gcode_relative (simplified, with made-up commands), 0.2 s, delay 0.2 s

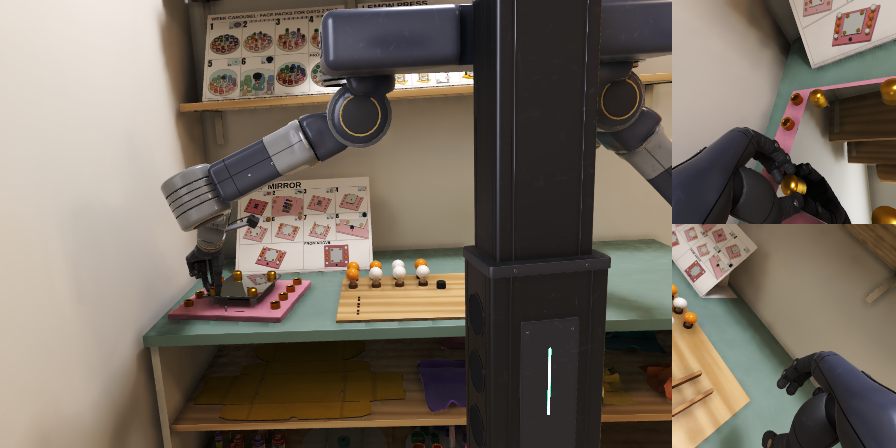R 417 -309 254, 14 3 -99, 96 26 14, 50, tips 15 14 124, 24 79 126, 6 79 125, -10 41 66, -22 39 60. L 471 549 58, 0 0 -100, -89 -46 0, 19, tips 19 -28 125, 24 -63 125, 5 -61 124, -10 -43 56, -22 -42 51. Base. Camera -800 316 460, 98 -6 -20, -8 -100 -6

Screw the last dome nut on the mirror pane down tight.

T1 G91 G1 X0.0 Y-0.3 Z-0.1 A0.0 B0.0 C0.0 S49.9
T2 G91 G1 X0.6 Y-0.4 Z0.2 A-0.1 B0.0 C20.7 S23.5
T2 M100 (middle) 0.0 -1.1 0.1
